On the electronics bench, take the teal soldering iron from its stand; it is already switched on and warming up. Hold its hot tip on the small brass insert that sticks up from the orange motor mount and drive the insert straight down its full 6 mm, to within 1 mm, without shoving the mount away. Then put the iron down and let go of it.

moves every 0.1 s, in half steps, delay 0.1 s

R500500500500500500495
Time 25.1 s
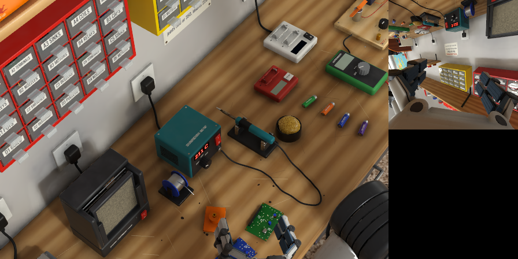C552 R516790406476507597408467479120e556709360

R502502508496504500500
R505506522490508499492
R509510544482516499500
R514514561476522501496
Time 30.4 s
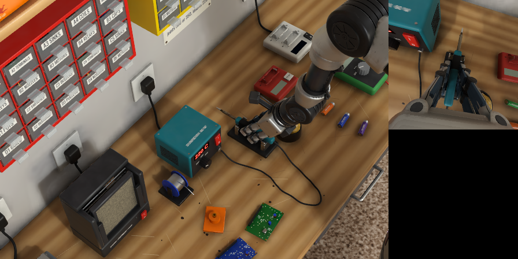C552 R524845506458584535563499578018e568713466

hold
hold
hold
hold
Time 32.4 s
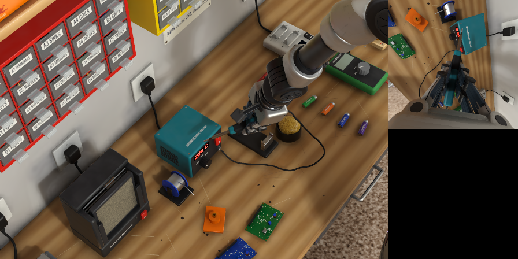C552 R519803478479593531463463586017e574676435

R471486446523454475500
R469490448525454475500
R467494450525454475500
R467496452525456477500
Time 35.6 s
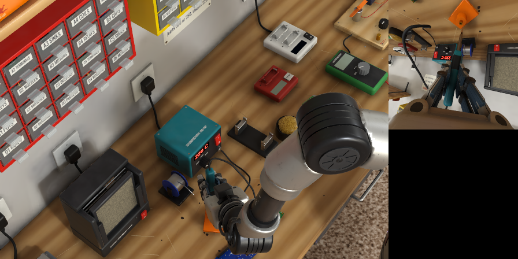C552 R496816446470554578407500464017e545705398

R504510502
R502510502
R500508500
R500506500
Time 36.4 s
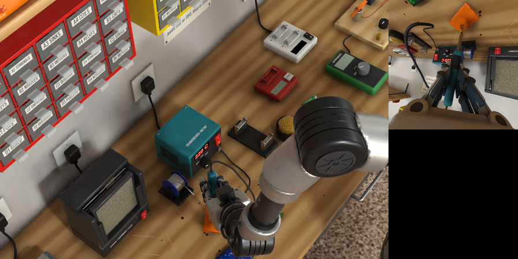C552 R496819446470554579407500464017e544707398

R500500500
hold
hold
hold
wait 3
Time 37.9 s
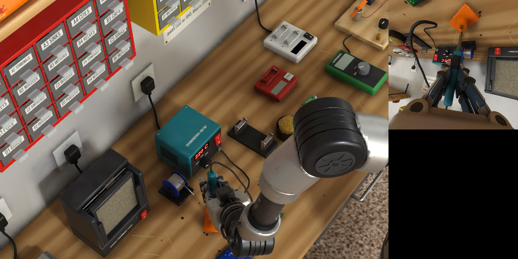C552 R496820446470554579407500464017e544708398

hold
R500502500
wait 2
R500502500
hold
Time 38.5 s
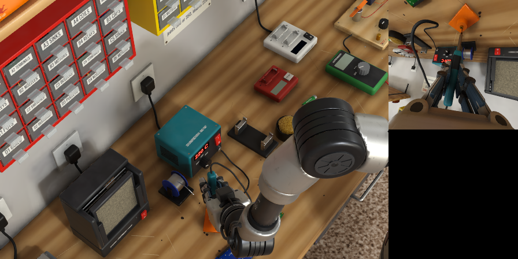C552 R496820446470554579407500464017e544708398

hold
R500502500
hold
R500502500
R500502500
hold
R500502500
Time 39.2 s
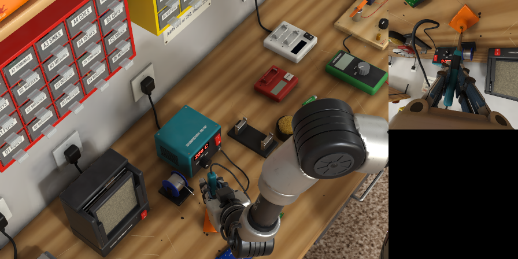C552 R496821446470554579407500464017e544708398

R500502500
hold
R500502500
R500504500
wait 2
R502488500
R502470502498500502500
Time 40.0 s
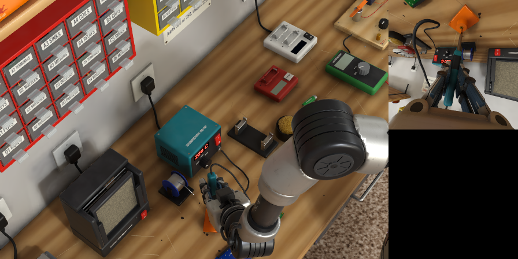C552 R497820446470554579407500464017e544708398

R506452506492506506500
R511448509485514511500
R515452513477524515500
R517458515471532518500
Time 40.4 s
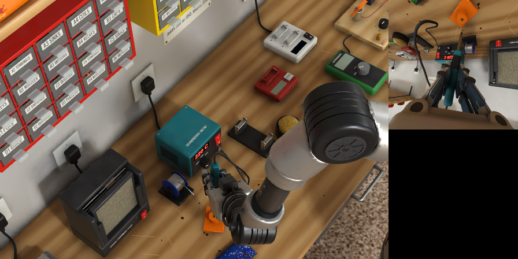C552 R499811448472559576404490473017e549697401

R521462521465536520500
R525466525463538520500
R528472530463540522500
R528478532465540522500
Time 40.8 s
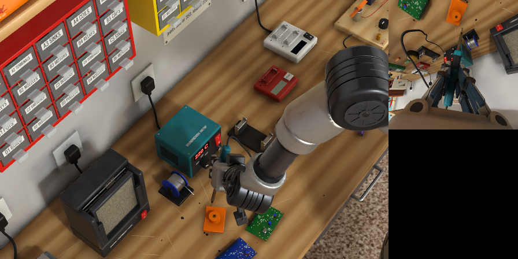C552 R503804452481574565404473503017e557686409

R530484536467542522500
R532488538467542522500
R532490540469542522500
R530492542469542524500
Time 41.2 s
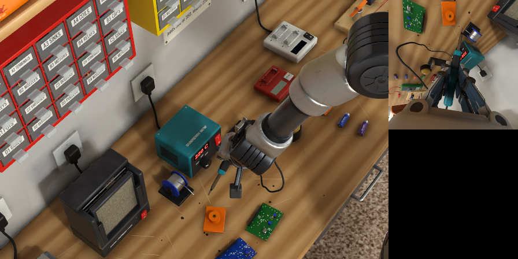C552 R510801460486584552415463537017e564679418

R529496544471542524500
R531498546473544524500
R529500548473546526500
R529504548473544526500
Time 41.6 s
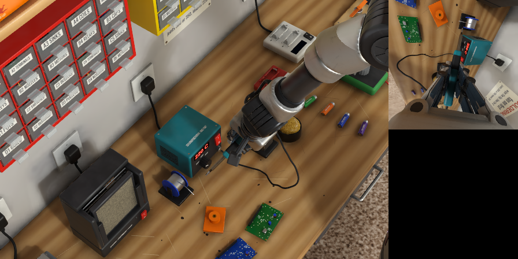C552 R516801469484591539438460567017e570676427

R527508551475544525500
R525512551477544525500
R523518553479546525500
R523520555480548527500
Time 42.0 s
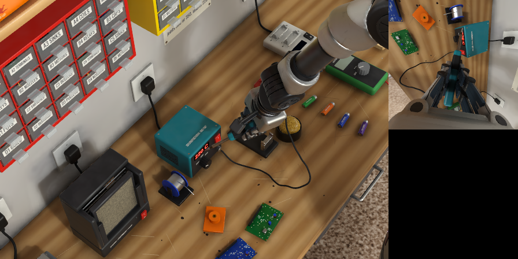C552 R521804479478593530470465588017e574676436

R519524555480548527500
R517530553482546527500
R513536553484546527500
R511542551484546527500
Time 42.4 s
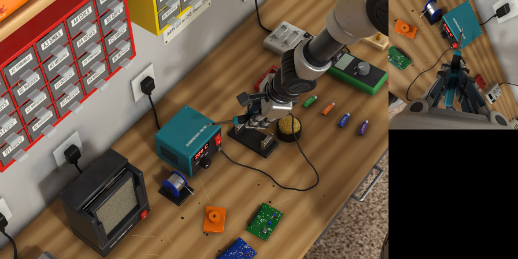C552 R524810490469592526506475597017e576680446

R507550552486548529500
R507558550486548529500
R501568548488548527500
R498578542490546527500
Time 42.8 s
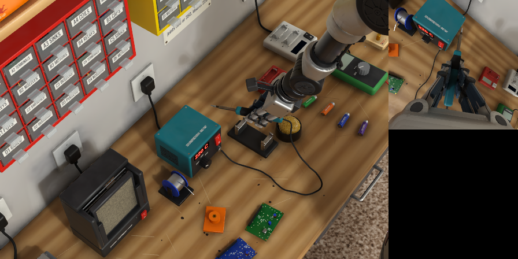C552 R526821500460587528542490590017e575690457

R496582532493542522500
R495582524495534518500
R495574514497520510500
R494564508498508502500
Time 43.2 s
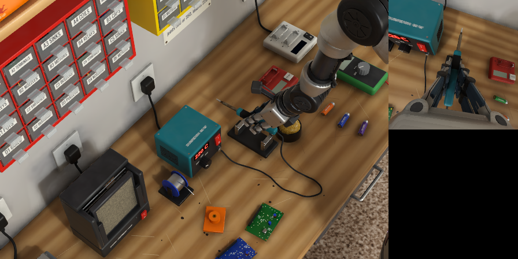C552 R525838505457583535563500578017e570706465

R494548502
R496532500
hold
R500504500
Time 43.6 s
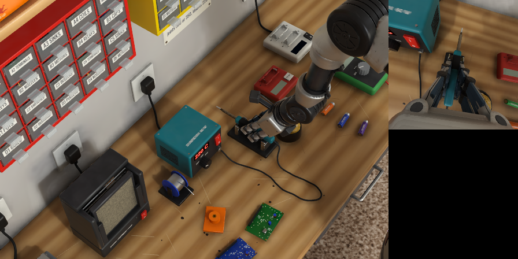C552 R524845506458584535563500577017e568713466

hold
hold
R500500500498500500523
hold
R500500500
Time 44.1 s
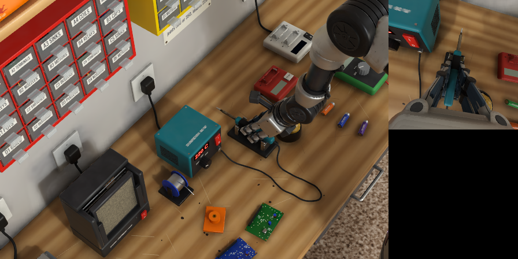C552 R524845506458584534563500578025e568713466

hold
hold
hold
R504492496500500498506
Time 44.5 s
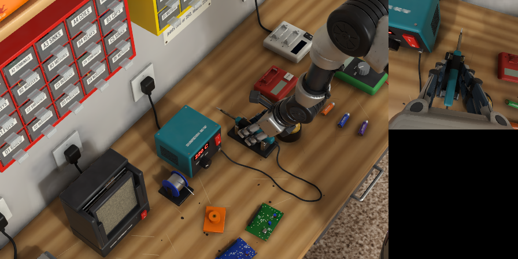C552 R524845506458584534563500578040e568713466

R510480491
R517460485498500498511
R525440481
R531422478498500498508
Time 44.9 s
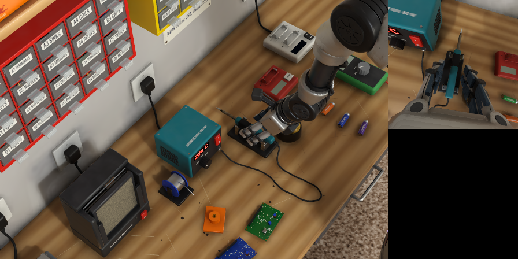C552 R527838503458585533563500578052e570705464

R533412476
R529412476500500500509
R523420481502500502500
R517438487502500502509
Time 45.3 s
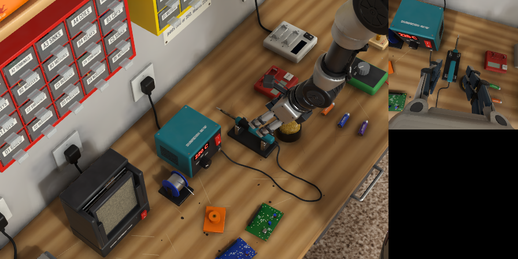C552 R533820498458584534563500578064e577688458

R512456491
R508472496
hold
hold
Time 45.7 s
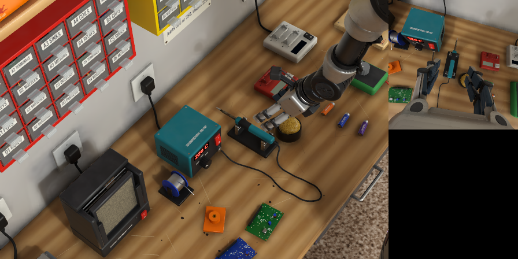C552 R535814497458584534563500578070e581683455

hold
hold
hold
hold
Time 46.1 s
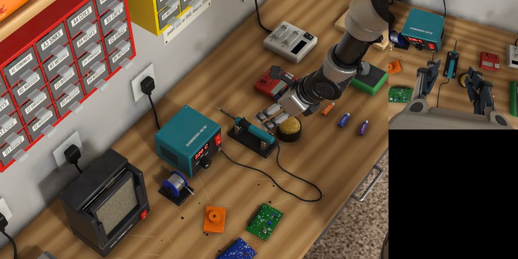C552 R535814497458584534563500578070e581683455

hold
hold
hold
hold
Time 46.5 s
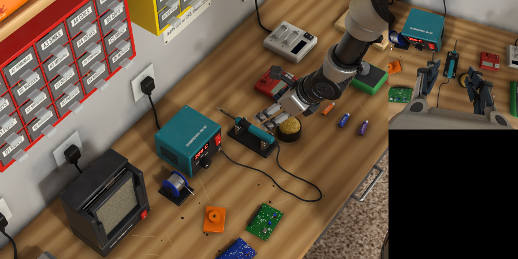C552 R535814497458584534563500578070e581683455

done
